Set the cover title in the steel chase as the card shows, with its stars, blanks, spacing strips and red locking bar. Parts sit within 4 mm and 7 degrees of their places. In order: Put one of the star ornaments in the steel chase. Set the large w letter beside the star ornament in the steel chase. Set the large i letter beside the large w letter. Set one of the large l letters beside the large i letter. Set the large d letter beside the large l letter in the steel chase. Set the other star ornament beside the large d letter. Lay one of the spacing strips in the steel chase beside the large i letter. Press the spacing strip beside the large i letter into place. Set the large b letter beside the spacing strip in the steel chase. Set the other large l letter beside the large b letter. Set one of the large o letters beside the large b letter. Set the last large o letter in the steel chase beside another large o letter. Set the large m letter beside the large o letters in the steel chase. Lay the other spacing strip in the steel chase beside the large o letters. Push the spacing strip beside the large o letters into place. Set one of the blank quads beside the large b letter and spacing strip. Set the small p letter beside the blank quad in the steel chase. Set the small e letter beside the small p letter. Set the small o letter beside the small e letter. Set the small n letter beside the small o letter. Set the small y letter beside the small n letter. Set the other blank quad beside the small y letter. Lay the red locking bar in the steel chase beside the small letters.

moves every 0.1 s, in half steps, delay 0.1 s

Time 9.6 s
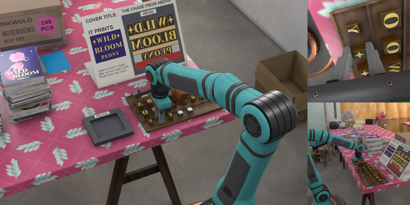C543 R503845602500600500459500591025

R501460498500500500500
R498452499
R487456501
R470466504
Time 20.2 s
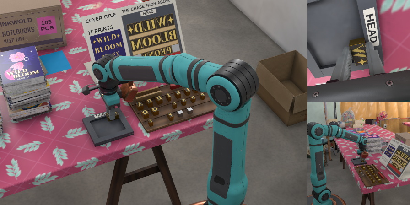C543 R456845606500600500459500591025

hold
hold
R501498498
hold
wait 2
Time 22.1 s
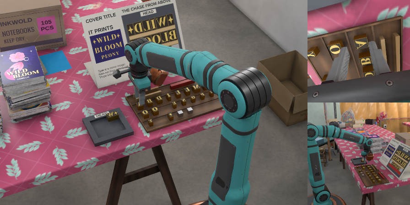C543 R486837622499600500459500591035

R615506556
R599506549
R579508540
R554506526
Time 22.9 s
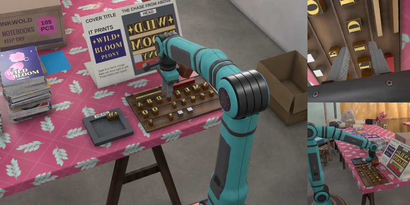C543 R511839634499600500459500591035

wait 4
R499498497
hold
hold
R498510499
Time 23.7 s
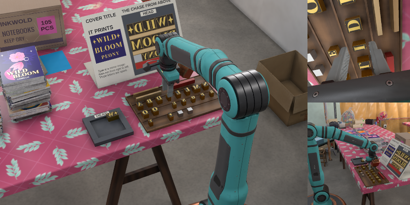C543 R511839634500600500459500591035

R498522499
R498530499
R499532497
R501522498
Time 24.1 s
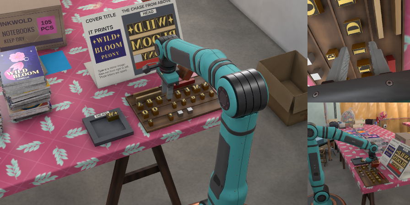C543 R510843634500600500459500591035

R501514498
hold
hold
hold
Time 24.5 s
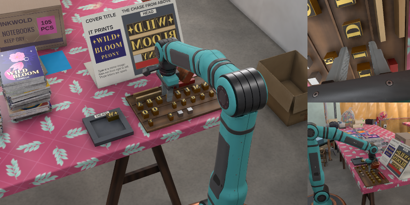C543 R510845634500600500459500591035

R501498498500500500486
hold
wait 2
R501492498500500500495
R501480498
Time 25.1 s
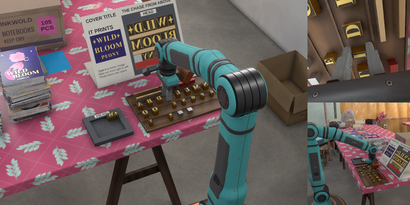C543 R510845634500600500459500591025

R501466498
R501454498
R492454494
R479462488
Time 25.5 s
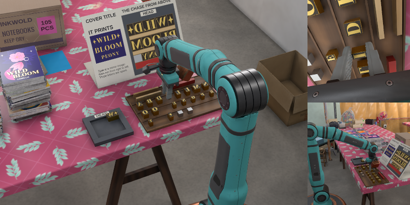C543 R510842634500600500459500591025

R456474476
R432480465
R411484454
R395486446
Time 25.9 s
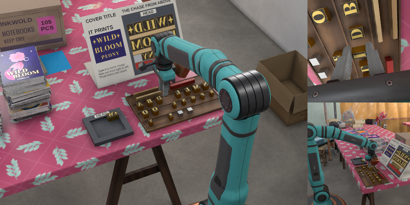C543 R505837632500600500459500591025

R387488440
R381490438
R380494435
R380496435
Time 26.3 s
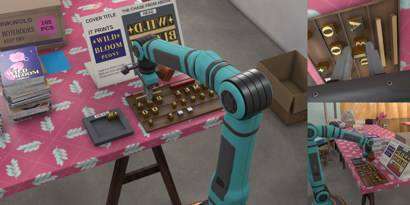C543 R489835624500600500459500591025

R379500437
R381502438
R383506439
R388510441
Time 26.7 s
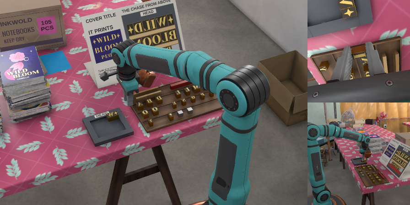C543 R470835614500600501459500591025

R401510447
R419510457
R440508468
R462506478
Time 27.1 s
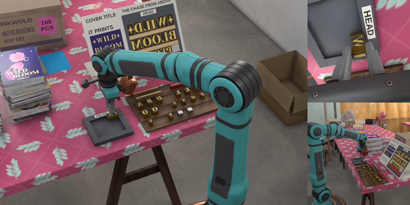C543 R454837606500600500459500591025

R480502486
hold
R497498497
hold
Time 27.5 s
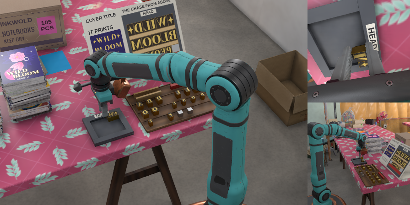C543 R449838603500600500459500591025

hold
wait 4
R504498500
hold
hold
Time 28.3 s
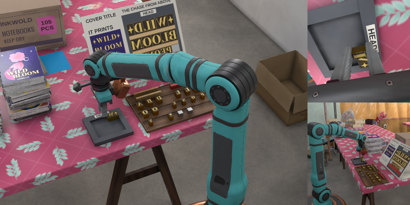C543 R449838603500600500459500591025

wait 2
R503510499
R503524499
R503534499
R504536500
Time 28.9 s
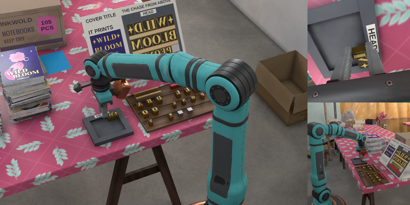C543 R449839603500600500459500591025

R504528502
R505518502
R504510502
R504504502500500500510
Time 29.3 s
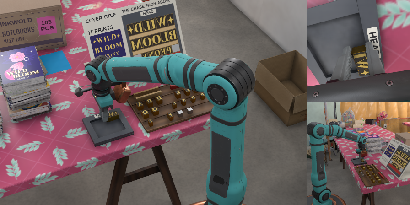C543 R449845604500600500459500591025

R502500501500500500504
hold
R503498499
hold
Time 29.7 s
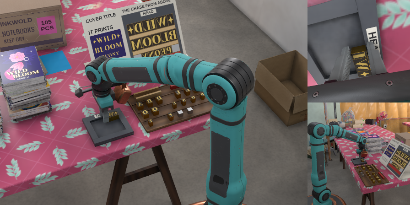C543 R450845604500600500459500591029

hold
R503480499
R504466500
R517462506
R534468513
R558478528
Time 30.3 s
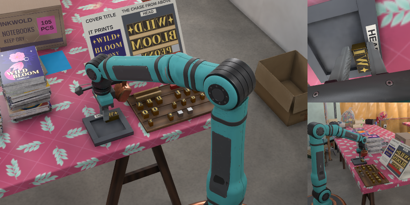C543 R450842604500600500459500591029

R580482541500500500506
R600484550
R614484554
R621486557
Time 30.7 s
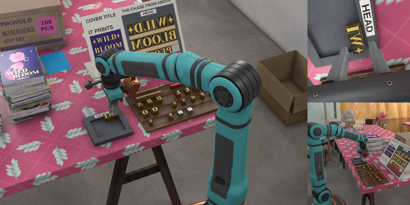C543 R460839609500600500459500591035

R623488558
R624490560
R622492560
R622496560
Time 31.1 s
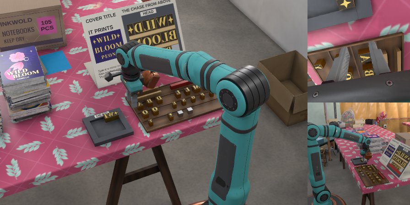C543 R478837618499600499459500591035

R623498558
R625500559
R622502560
R619504558
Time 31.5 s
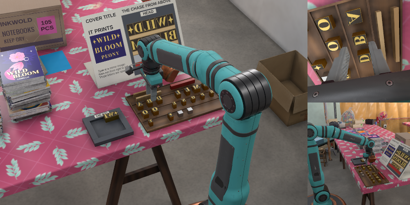C543 R497837627499600499459500591035

R610506554
R594506545
R576506536
R553504524
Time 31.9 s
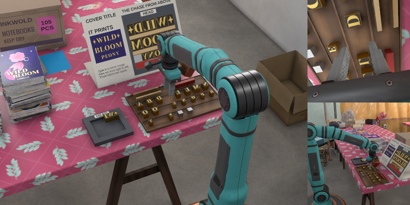C543 R514838636499600499459500591035

R533504515
hold
R507500503
hold
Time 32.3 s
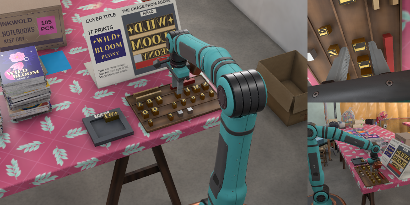C543 R521839639500600500459500591035

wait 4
R499498497
hold
hold
R497510497
R497522497
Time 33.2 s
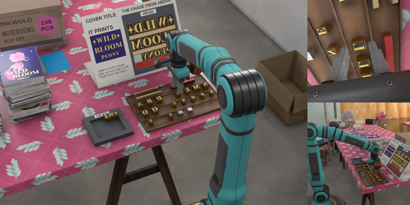C543 R521839639500600500459500591035

R497530497
R499532497
R501524498
hold
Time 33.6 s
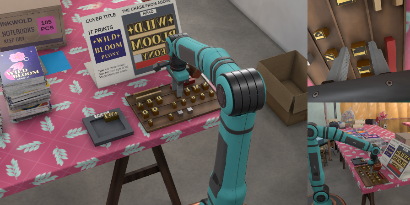C543 R520844639500600500459500591035

hold
hold
R501498498500500500487
hold
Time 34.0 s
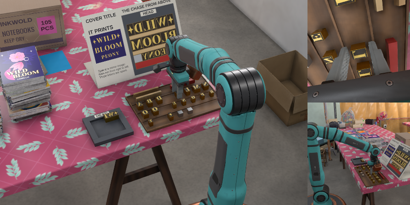C543 R520845639500600500459500591034

hold
R501498498502500501495
R501496498
R501486498
R501474498500500500500
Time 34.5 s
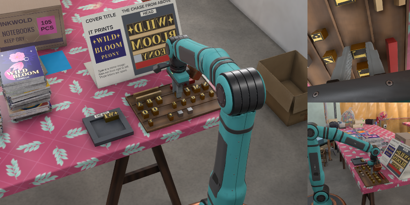C543 R521845639500600500459500591025

R501460498
R497452497
R484458491
R466468483
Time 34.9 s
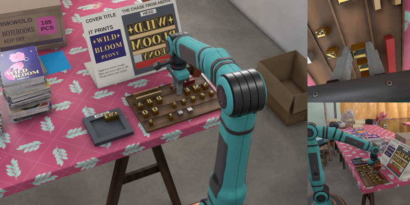C543 R521841639500600500459500591025

R441478469
R419482457
R397486447
R385486439
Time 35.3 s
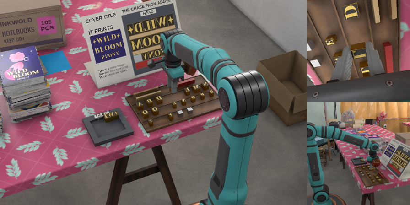C543 R514837636500600500459500591025

R377490438
R374492434
R374494434
R374496434
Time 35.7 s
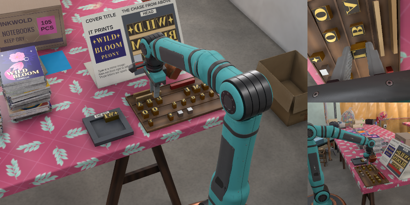C543 R495835627500600501459500591025

R374498434
R374500434
R374502434
R374504434
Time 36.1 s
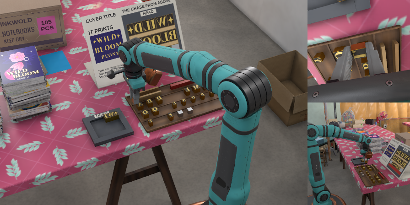C543 R476835617500600501459500591025

R379508437
R387510440
R404510450
R423508461
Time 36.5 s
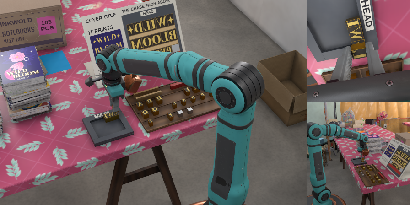C543 R457836607500600501459500591025

R449506473
R469504482
hold
hold
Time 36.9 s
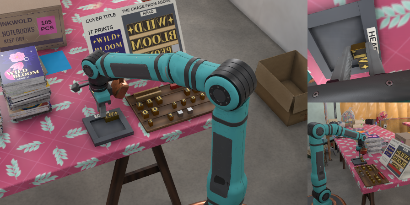C543 R447838602500600500459500591025

hold
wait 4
R504496502
hold
hold
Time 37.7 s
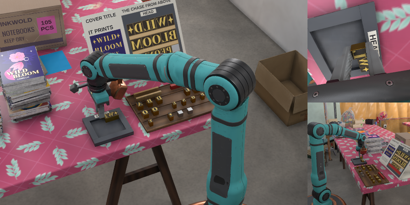C543 R446838602500600500459500591025

hold
hold
R503510499
R501524498
R503536499
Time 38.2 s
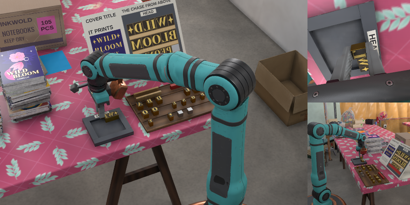C543 R446838602500600500459500591025

R503536499
R504528500
R505518502
hold
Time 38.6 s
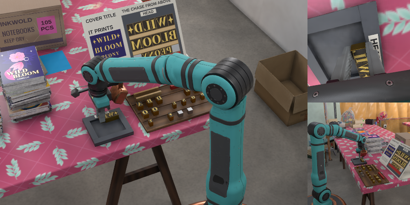C543 R446844602500600500459500591025

R504504502500500500510
R503500499500500500504
hold
R503498499
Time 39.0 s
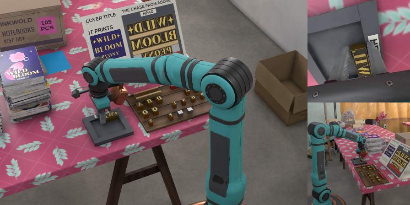C543 R447845602500600500459500591029

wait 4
R503482499
R504466500
R516462507
R535466516
R561474530
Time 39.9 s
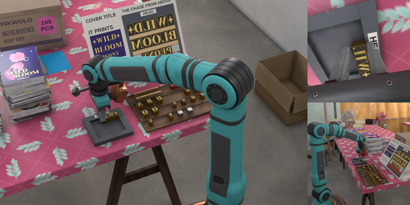C543 R447842603500600500459500591029

R587478541500500500506
R606480552
R619484558
R626486561
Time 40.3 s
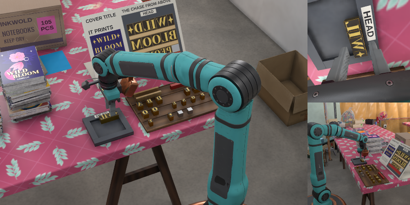C543 R458839608500600500459500591035

R630492563
R630494563
R630498563
R624502561
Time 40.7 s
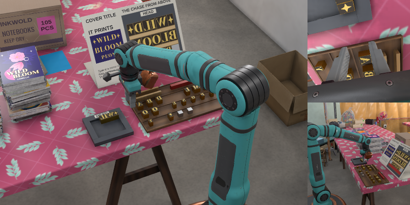C543 R477837618499600500459500591035

R617506557
R599508547
R579508538
R554506527
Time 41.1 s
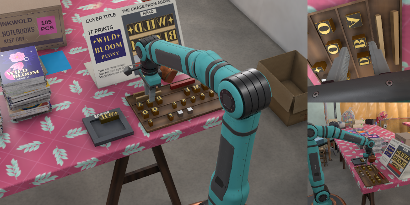C543 R495838627499600499459500591035

R535504516
hold
hold
hold
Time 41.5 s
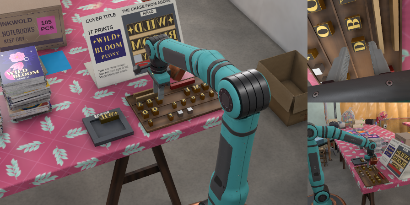C543 R502839630500600500459500591035

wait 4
R498500499
hold
hold
R499510497
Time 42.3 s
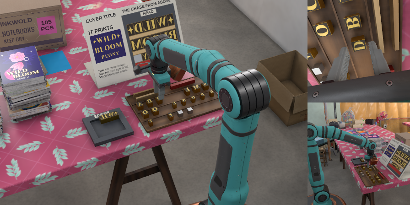C543 R502839631500600500459500591035

R499520497
R499530497
R501532498
R501524498
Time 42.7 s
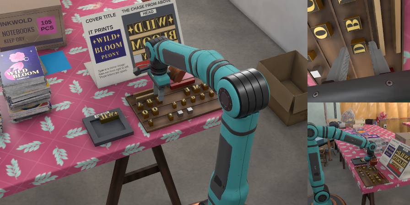C543 R502842630500600500459500591035

hold
hold
hold
R500500500500500500487
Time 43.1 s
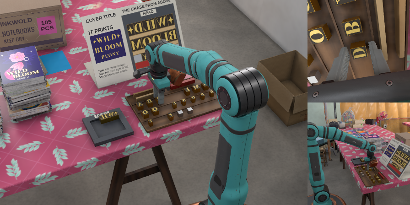C543 R502845630500600500459500591035

hold
hold
R501498498500500500495
hold
R501488498
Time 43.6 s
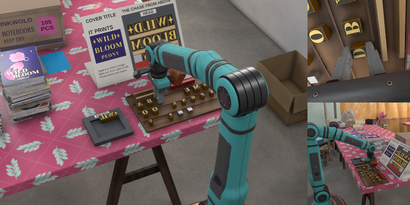C543 R502845630500600500459500591025

R501476498
R501460498
R499450497
R484454491
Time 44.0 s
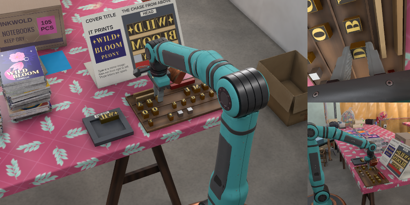C543 R502842630500600500459500591025

R465466480
R436476467
R410482452
R388484441
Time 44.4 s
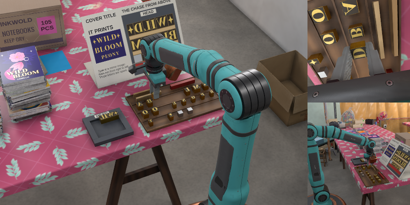C543 R496837628500600500459500591025

R375486432
R367490429
R364494427
R361498428
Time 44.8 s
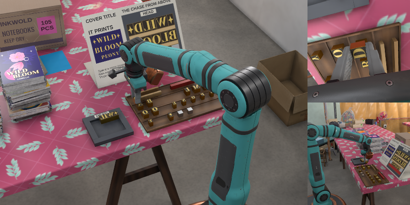C543 R477835618501600500459500591025

R363502429
R369506430
R378508434
R396510444
